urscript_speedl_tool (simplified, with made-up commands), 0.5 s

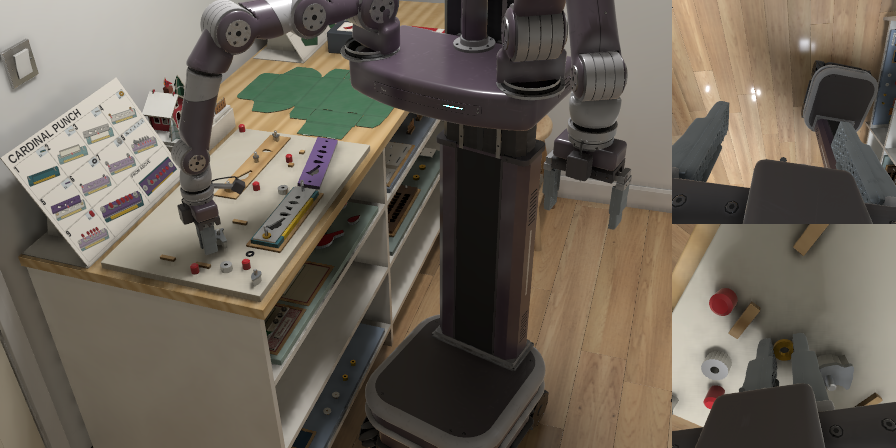R -356 1001 1415, 0 100 0, -46 0 89, 18. L 333 708 1037, 0 100 0, -80 0 60, 94. Base. Camera 1048, -4 56 83, 100 7 0

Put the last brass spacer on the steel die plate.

right: speedl(in_tool([-0.159, 0.054, -0.090, 0.00, -0.01, 1.39]), a=5)
right: rq_move(255)
left: speedl(in_tool([-0.001, 0.000, 0.000, 0.00, 0.00, 0.00]), a=5)
left: rq_move(0)
set_base([0.000, 0.000, 0.000])
